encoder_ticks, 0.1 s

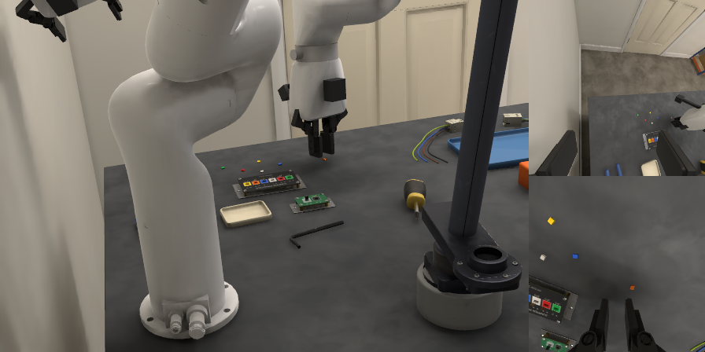R joints 78 50 -46 89 44 65 -13, 480 90 46, -12 2 -99, 51 -86 -8, 20. L joints -46 -34 12 144 51 54 -56, 447 460 310, 62 -22 -76, -1 -96 26, 89. Camera -698 258 508, 91 -5 -40, -9 -99 -8
2930,2621,1522,3058,2550,2787,1902,20,1520,1664,2185,3691,2624,2658,1407,89

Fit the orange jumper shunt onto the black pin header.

2868,2685,1525,2933,2528,2893,1997,20,1520,1665,2184,3691,2625,2658,1406,89
